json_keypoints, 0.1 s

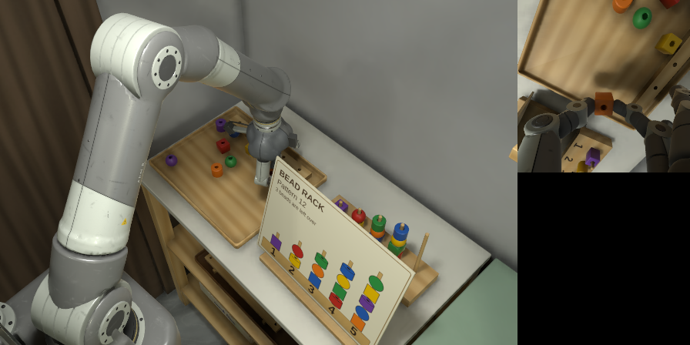R 598 96 99, 5 2 -100, 92 38 5, 23, tips 0 -24 176, 30 103 173, 0 22 178, -30 104 173. Base. Camera -20 -485 1116, 45 45 -77, 67 -74 -5
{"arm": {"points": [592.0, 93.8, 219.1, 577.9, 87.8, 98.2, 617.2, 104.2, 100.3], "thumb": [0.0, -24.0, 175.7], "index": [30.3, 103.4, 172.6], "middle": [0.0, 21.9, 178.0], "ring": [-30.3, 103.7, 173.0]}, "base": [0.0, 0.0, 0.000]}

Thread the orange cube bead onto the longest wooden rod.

{"arm": {"points": [630.7, 50.5, 237.9, 623.0, 47.7, 117.4, 649.6, 56.7, 118.7], "thumb": [0.0, -15.0, 172.8], "index": [30.3, 98.7, 174.4], "middle": [0.0, 7.7, 173.2], "ring": [-30.3, 108.2, 169.9]}, "base": [0.1, 0.0, 0.000]}
